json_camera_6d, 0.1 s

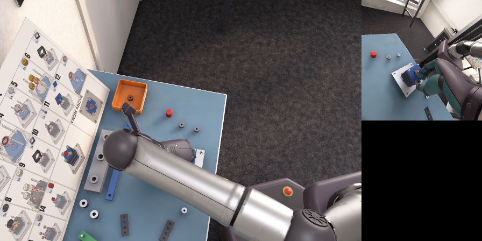R -17 101 841, -6 42 91, 96 -23 17, 15, tips 14 32 125, 24 62 125, 6 62 125, -10 43 56, -22 42 51. Base. Camera 925, 6 -42 -91
{"arm": {"position": [-0.017, 0.101, 0.841], "rotation": [-0.282, -0.879, 0.385, 0.958, -0.234, 0.168], "gripper": 0.015, "thumb": [0.014, 0.032, 0.125], "index": [0.024, 0.062, 0.125], "middle": [0.006, 0.062, 0.125], "ring": [-0.010, 0.043, 0.056], "little": [-0.022, 0.042, 0.051]}, "base": [0.000, 0.000, 0.000]}

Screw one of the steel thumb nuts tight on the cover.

{"arm": {"position": [-0.017, 0.100, 0.838], "rotation": [-0.764, -0.604, 0.228, 0.643, -0.680, 0.354], "gripper": 0.017, "thumb": [0.015, 0.031, 0.124], "index": [0.024, 0.062, 0.125], "middle": [0.006, 0.062, 0.125], "ring": [-0.010, 0.041, 0.062], "little": [-0.021, 0.040, 0.056]}, "base": [0.000, 0.000, 0.000]}
